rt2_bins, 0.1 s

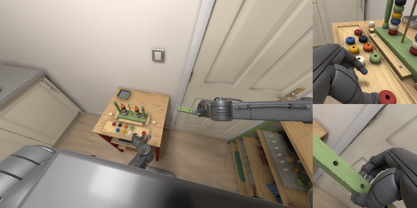R 459 -155 1096, 0 0 -100, 100 -2 0, 23, tips 14 21 104, 20 57 105, 5 57 105, -8 36 47, -18 35 43. L 351 187 846, 68 0 -73, 0 -100 -1, 22, tips 12 -15 104, 12 -64 105, 5 -37 62, -9 -34 55, -18 -32 50. Base. Head 12 54. Camera 124 13 1581, 57 12 -81, 21 -98 0

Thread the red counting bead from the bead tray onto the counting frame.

0 128 128 128 128 128 128 228 128 128 128 128 128 128 128 128 128 128 128 128 128 128 128 127 125 128 128 128 128 184 128 128 128 128 128 128 128 128 128 128 128 128 128 128 128 128 128 128 128 128
